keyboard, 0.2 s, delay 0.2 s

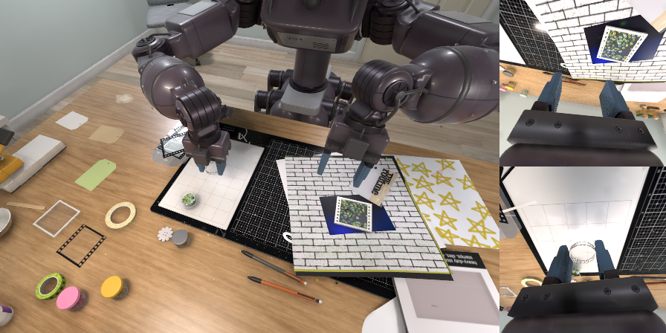R -109 454 369, 0 100 0, 97 0 -23, 38. L 171 382 287, -20 94 -29, 92 7 -40, 62. Camera 1272, -3 78 62, 100 3 0

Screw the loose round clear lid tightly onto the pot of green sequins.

R> a20 f3 s27 x10 L> a30 r4 w16 k9 e3 j6
